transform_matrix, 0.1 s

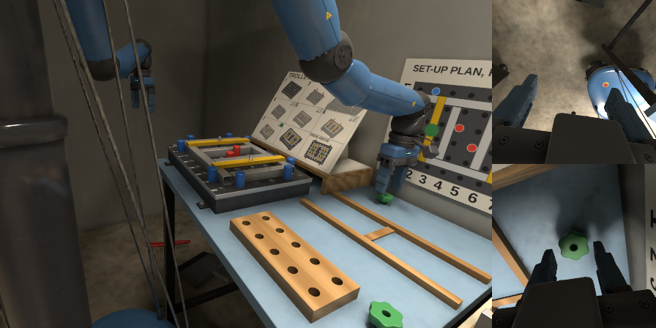R 551 -472 51, 0 0 -100, 86 -51 0, 51. L 434 464 132, 0 0 -100, 0 -100 0, 94. Base. Camera -244 -519 331, 78 52 -34, 58 -81 9
right matrix: 0.509 0.861 -0.002 0.551 0.861 -0.509 0.002 -0.472 0.001 -0.003 -1.000 0.051; gripper: 0.051
left matrix: 1.000 0.000 -0.001 0.434 0.000 -1.000 0.000 0.464 -0.001 0.000 -1.000 0.132; gripper: 0.094
base: 0.000 0.000 0.000

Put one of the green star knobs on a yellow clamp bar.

right matrix: 0.509 0.861 0.000 0.551 0.861 -0.509 0.001 -0.471 0.001 -0.001 -1.000 0.047
left matrix: 1.000 0.000 0.000 0.433 0.000 -1.000 0.000 0.464 0.000 0.000 -1.000 0.132
